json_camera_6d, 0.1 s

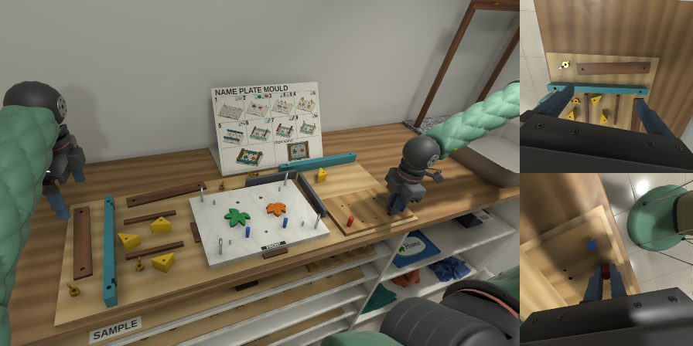R 409 110 902, -9 79 60, 21 61 -77, 14. L -414 47 643, -9 79 61, -20 -61 77, 110. Camera 647, 9 -79 -60
{"right": {"position": [0.409, 0.110, 0.902], "rotation": [0.973, -0.055, 0.222, 0.209, 0.606, -0.767], "gripper": 0.014}, "left": {"position": [-0.414, 0.047, 0.643], "rotation": [-0.976, 0.052, -0.213, -0.200, -0.612, 0.765], "gripper": 0.110}}

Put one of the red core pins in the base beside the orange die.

{"right": {"position": [0.408, 0.095, 0.891], "rotation": [0.973, -0.056, 0.222, 0.209, 0.607, -0.767], "gripper": 0.000}, "left": {"position": [-0.414, 0.047, 0.643], "rotation": [-0.976, 0.052, -0.213, -0.200, -0.612, 0.765], "gripper": 0.110}}
